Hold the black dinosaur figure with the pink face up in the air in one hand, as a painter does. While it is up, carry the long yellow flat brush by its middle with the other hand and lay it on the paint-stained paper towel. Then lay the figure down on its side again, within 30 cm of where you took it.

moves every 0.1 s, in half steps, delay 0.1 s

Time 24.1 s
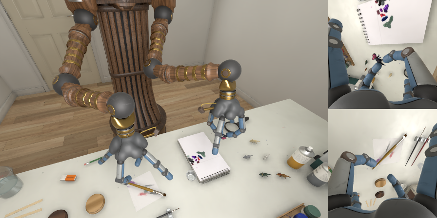C541 R472644325508596473471476407052t500465666i645500658m500536666r355500659e385599406 L568635360510596473418524552012t500515663i632500668m500483663r368500668e486595448

R462454546477500484500r497500497e423550536 L460552454520502514500
R468460538481500489500e440536531 L462548459518502513500
R477468529486498491500e459526525 L468542465515500510500
R489482519492498494500t500499500e479516516 L476536475510500507500
R496492509496500498500t500499501 L486532489505502504500
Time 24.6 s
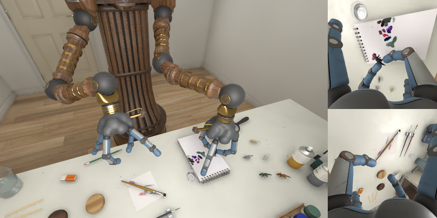C541 R463633334520587455468463413052t500464666i645500658m500536667r357500660e366611415 L557648349499600492417504555012t500515663i632500668m500483663r368500668e501584443

L494526495500500504500
L500526500
L501526503
L498526504
L500516504
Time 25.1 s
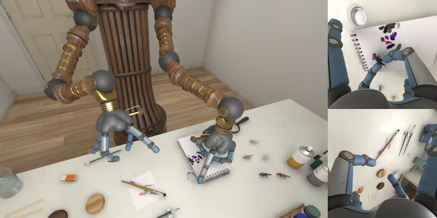C541 R462632335521586454468461414053t500463667i645500658m500536667r357500660e365612416 L555657347497600495417500555012t500515663i632500668m500483663r368500668e507583443

hold
hold
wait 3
R503498504 L502498505
hold
L502498505
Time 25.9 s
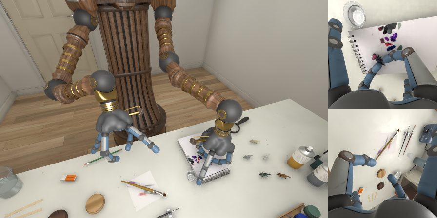C541 R462632335521586454468462414053t500463667i645500658m500536667r357500660e365612416 L555659347497600495417500555012t500515663i632500668m500483663r368500668e507584443

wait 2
Lt500498499
L500500504t500499500m500501500
Lt500501500m500499500
Lt500502500m500498500
Lt500503500m500497500
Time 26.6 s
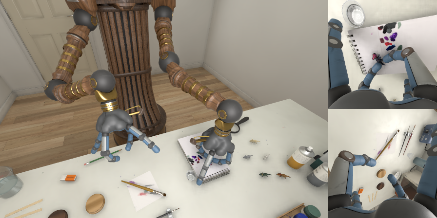C541 R463632335521586454468462414053t500463667i645500658m500536667r357500660e365612416 L555659347497600495417500555013t500516664i632500668m500483664r368500668e507584443

L500494504t500504500i502500499m500496500r498500499
L500478504t500509500i508500495m500492500r492500495
L502458505t500502499i510500493m500499499r490500493
R501498503 L502446514495500497500t500505500i509500493m500495500r491500493
L505444527489500495500t500508500i506500495m500491500r494500495
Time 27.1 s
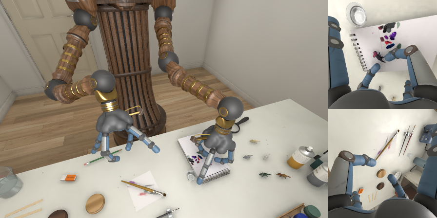C541 R463632335521586454468462414053t500463667i645500658m500536667r357500660e365612416 L555655347497600494417500555027t500524663i639500663m500477663r361500663e506583443

L503448535487500494500t500513503i504500496m500485505r496500496e438526508
L507456541484500492500t500515510m500483512e436532513
L510462547481500489500i502500498m500488510r498500498
L511464554479500488500
L512458562475498488500t500504503
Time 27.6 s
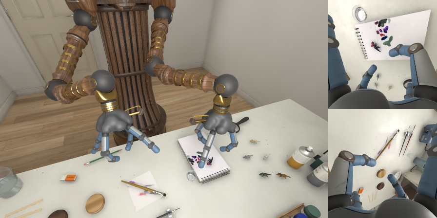C541 R462632335521586454468462414053t500463667i645500658m500536667r357500660e365612416 L557642356503598480417514554060t500539672i645500658m500460673r355500658e486593447

L513454564473498487500t500501501
L513454564473498487500t500500499
L511462554477500489500t500501500
L510472543483500489500t500501500e475526524
L507482526490498493500
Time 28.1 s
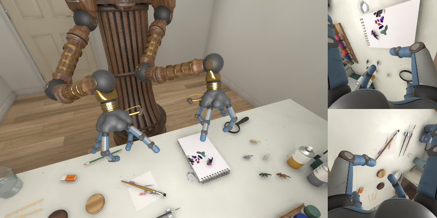C541 R462632335521586454468462414053t500463667i645500658m500536667r357500660e365612416 L560630370514589456420536547063t500541674i646500658m500458674r354500658e472607457

L503492512
hold
hold
hold
hold
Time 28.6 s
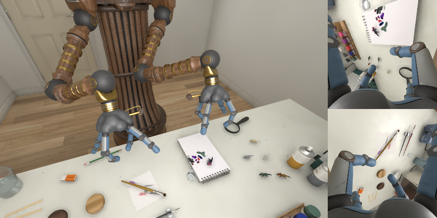C541 R463632335521586454468462414053t500463667i645500658m500536667r357500660e365612416 L561628373517586453420541545064t500542674i646500658m500458674r354500658e469609459

hold
L500500500
hold
hold
hold
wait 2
